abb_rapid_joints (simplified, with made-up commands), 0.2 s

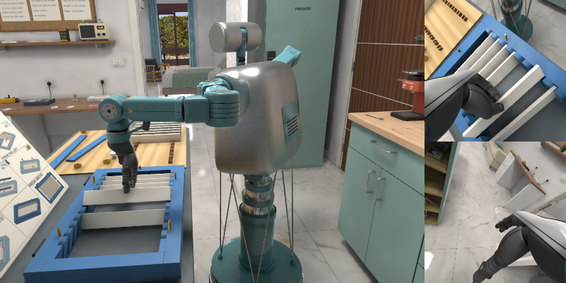R joints 28 112 -79 143 -10 -32 102, 261 -394 795, -8 0 -100, 100 0 -8, 96, tips 15 -12 123, 21 106 124, 4 106 125. L joints 95 133 -84 107 93 -91 -81, 101 649 951, -36 50 -78, -44 65 62, 3, tips 15 -37 124, 20 -55 125, 4 -55 125. Torso joints 245. Base. Camera -499 1140 1340, 52 -79 -33, -84 -54 -2
T_ROB_R: MoveAbsJ [27.7,111.7,-79.2,143.0,-9.8,-32.3,102.3], v10, fine, tool0;
T_ROB_R: g_MoveTo 96.0;
T_ROB_R: Set_thumb [15.0,-12.0,123.1];
T_ROB_R: Set_index [21.2,105.6,124.3];
T_ROB_R: Set_middle [4.0,106.3,125.3];
T_ROB_L: MoveAbsJ [94.9,133.3,-84.2,107.1,92.8,-91.4,-81.2], v10, fine, tool0;
T_ROB_L: g_MoveTo 3.0;
T_ROB_L: Set_thumb [15.1,-37.4,123.7];
T_ROB_L: Set_index [20.4,-55.4,125.0];
T_ROB_L: Set_middle [4.1,-55.4,124.8];
Set_torso [244.8];
Set_base [0.0,0.0,0.0];

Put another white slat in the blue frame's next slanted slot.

T_ROB_R: MoveAbsJ [27.7,111.8,-79.2,143.0,-9.8,-32.3,102.2], v10, fine, tool0;
T_ROB_L: MoveAbsJ [95.9,133.4,-85.0,107.0,92.1,-91.6,-81.4], v20, fine, tool0;
T_ROB_L: g_MoveTo 0.0;
T_ROB_L: Set_thumb [16.7,-51.6,118.6];
T_ROB_L: Set_index [20.0,-46.8,121.6];
T_ROB_L: Set_middle [4.4,-50.0,122.3];
Set_base [0.0,0.1,0.0];
